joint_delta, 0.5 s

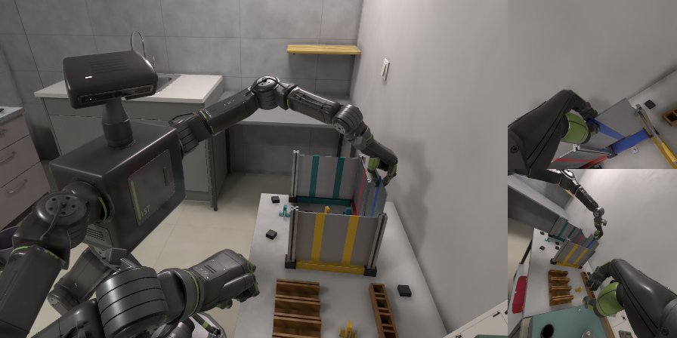R joints 65 66 -35 105 119 -74 -31, 434 -226 336, 12 32 -94, 33 88 34, 17, tips 15 31 124, 24 63 125, 6 63 125, -10 40 66, -21 40 59. L joints 120 44 -122 76 82 -56 52, 647 333 277, 7 0 -100, -96 -27 -7, 0, tips 14 -39 124, 23 -52 126, 5 -53 125, -10 -43 56, -21 -39 53. Torso joints 391. Base. Camera 605 -554 793, -33 80 -50, 93 37 0

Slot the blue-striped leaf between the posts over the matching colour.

R499501500501500501500501t500499500m500500500r500500500l500500500 L429511484529420564576500t502485494i498508497m500507496r500500500l501500500 B500500500
